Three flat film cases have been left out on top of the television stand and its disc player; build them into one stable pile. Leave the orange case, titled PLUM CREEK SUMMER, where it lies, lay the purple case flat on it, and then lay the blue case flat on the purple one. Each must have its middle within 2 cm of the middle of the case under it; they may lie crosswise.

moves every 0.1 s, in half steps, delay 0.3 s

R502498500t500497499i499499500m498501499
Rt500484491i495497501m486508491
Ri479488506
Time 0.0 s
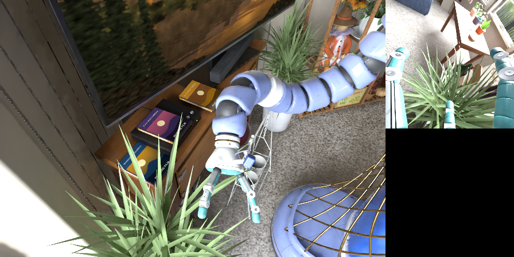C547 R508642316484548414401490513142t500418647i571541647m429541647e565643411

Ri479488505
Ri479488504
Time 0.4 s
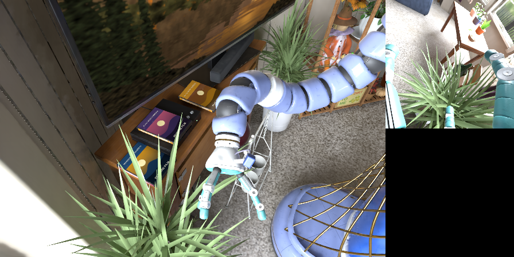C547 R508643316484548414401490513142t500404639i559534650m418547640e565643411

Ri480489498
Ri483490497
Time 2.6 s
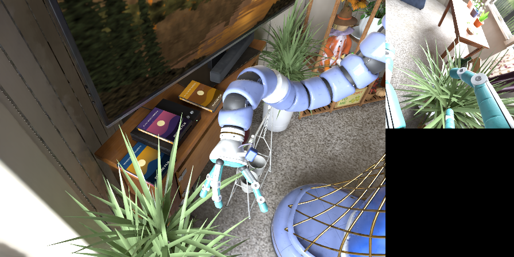C547 R509643325476551417403491523121t500401638i507504646m415549638e569644417

R509498628515544493500e541492562
R499502630513546492500e528484570
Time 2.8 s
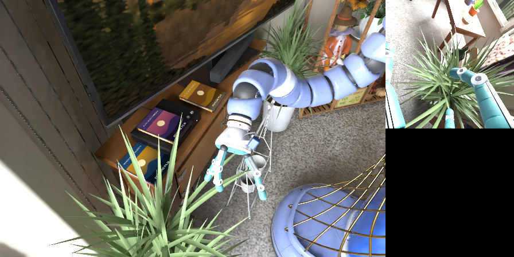C547 R511643336466554423407491535120t500401638i507504646m415549638e574645423

R487502630515546491500e511462591
R472504626515546493500e499452593
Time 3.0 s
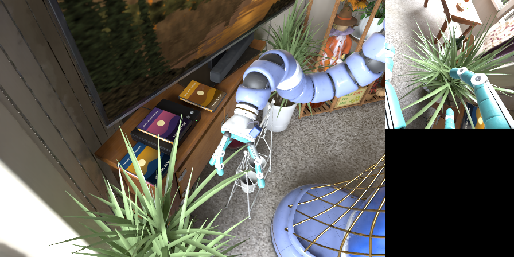C547 R512642347457558431412491547120t500401638i507504646m415549638e578645430

R461506622515546493500e492444588
R450510616515546493500e485444571
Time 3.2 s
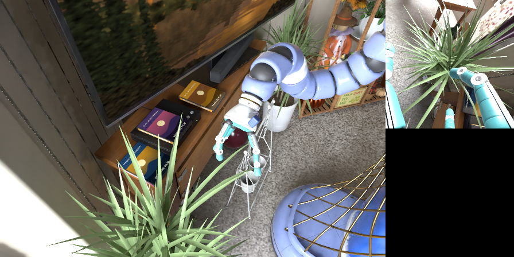C547 R512643358450561439419491558120t500401638i507504646m415549638e582644435

R441514607515544493500e482454548
R429516601515544493500e475464522
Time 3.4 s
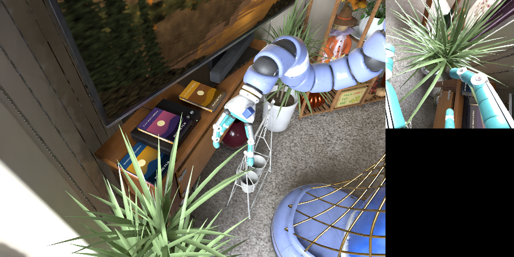C547 R510643369444565449427490568120t500401638i507504646m415549638e582641443

R421518596515546493500e470470505
R416520593515546493500e464472492
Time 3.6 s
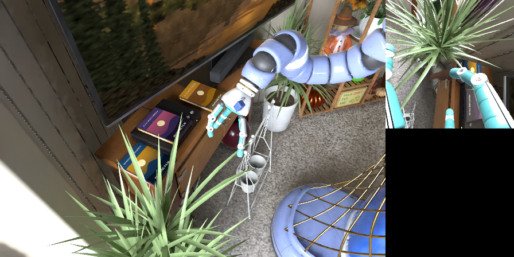C547 R506644380439568460437488576120t500401638i507504646m415549638e581636450

R414520591515548493500e461472482
R412522592517548493500e457474473
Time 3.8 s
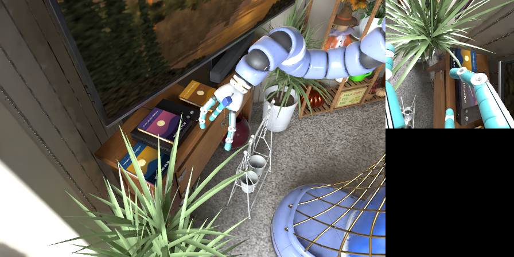C547 R500646389436571470446486583120t500401638i507504646m415549638e579633453

R411520588517548495500e456474465
R411522590517548495500e452476457
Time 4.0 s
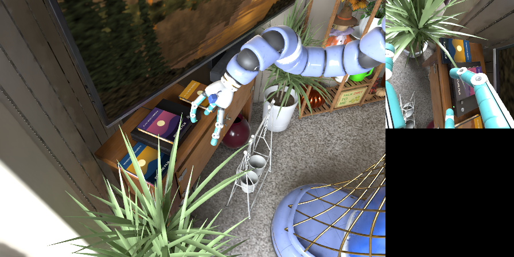C547 R493648398434573482457484589120t500401638i507504646m415549638e576630453

R411524586515546495500
R413532585515546495500
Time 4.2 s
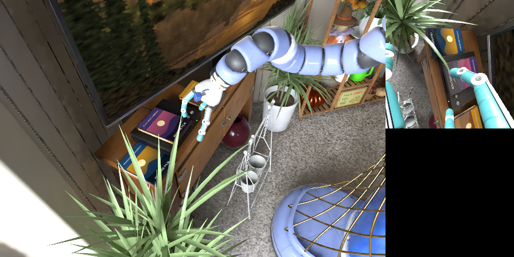C547 R485650406434575494469481593120t500401638i507504646m415549638e573628451

R414542583515546495500
R421560576513536496500
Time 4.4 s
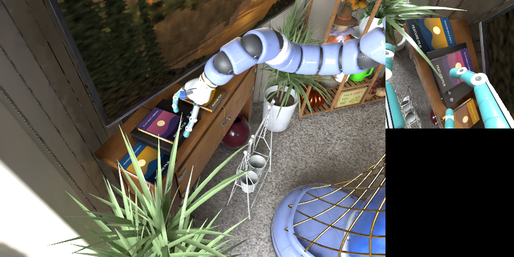C547 R477652414436576506482477596120t500401638i507504646m415549638e568626448

R430578566510522498500
R449592549
